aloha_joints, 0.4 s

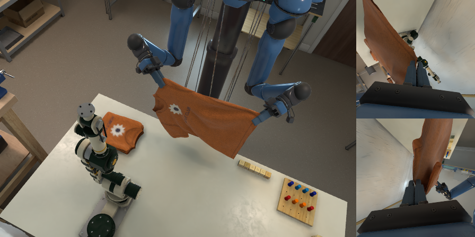R joints 31 -4 143 77 -104 -70, 405 -164 1236, 50 80 -33, -83 34 -45, 6. L joints 43 -2 144 69 -106 -93, 417 255 1226, 69 -59 -42, 64 22 74, 7. Torso joints 790. Base. Camera 1089 83 2103, -53 -12 -84, -36 93 9
[0.752, -0.028, 2.519, 1.209, -1.848, -1.626, 0.08, 0.538, -0.061, 2.503, 1.337, -1.809, -1.217, 0.07, 0.790, 0.000, 0.000, 0.000]

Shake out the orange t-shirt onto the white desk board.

[0.780, -0.170, 2.441, 1.176, -1.789, -1.843, 0.08, 0.558, -0.197, 2.420, 1.303, -1.773, -1.436, 0.00, 0.790, 0.000, 0.000, 0.000]
